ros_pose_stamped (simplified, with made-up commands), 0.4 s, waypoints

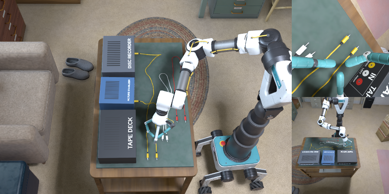R 614 76 73, 18 39 -90, 95 19 27, 21, tips 0 -17 167, 15 8 168, -15 8 167. Base. Camera 778 775 1785, -7 -50 -86, -99 11 2
pose: {position: {x: 0.6142, y: 0.0762, z: 0.0735}, orientation: {x: -0.601, y: -0.768, z: -0.214, w: 0.052}}
gripper: {position: 0.0211}
thumb: {thumb_x: 0.0000, thumb_y: -0.0169, thumb_z: 0.1672}
index: {index_x: 0.0149, index_y: 0.0083, index_z: 0.1677}
middle: {middle_x: -0.0149, middle_y: 0.0081, middle_z: 0.1674}
base: {forward: 0.0000, left: 0.0000, turn_left: 0.000}

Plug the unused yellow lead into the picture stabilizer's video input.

pose: {position: {x: 0.6097, y: 0.1455, z: 0.0061}, orientation: {x: -0.536, y: -0.823, z: -0.169, w: 0.087}}
gripper: {position: 0.0209}
thumb: {thumb_x: 0.0000, thumb_y: -0.0167, thumb_z: 0.1667}
index: {index_x: 0.0148, index_y: 0.0082, index_z: 0.1678}
middle: {middle_x: -0.0147, middle_y: 0.0080, middle_z: 0.1671}
